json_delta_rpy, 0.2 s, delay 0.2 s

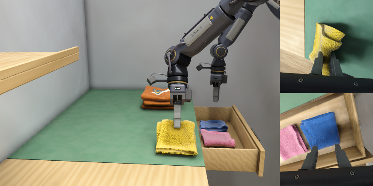R 370 -415 812, 2 7 -100, -25 -97 -7, 37. L 549 68 857, 0 43 -90, 2 -90 -43, 13. Base. Camera 545 963 1192, 13 -96 -25, -99 -13 -2

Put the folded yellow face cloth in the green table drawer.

{"left": {"position": {"x": -7.1, "y": -4.6, "z": 14.6}, "rotation": {"roll": 1.9, "pitch": -0.2, "yaw": 0.1}, "grip": 0.07}}
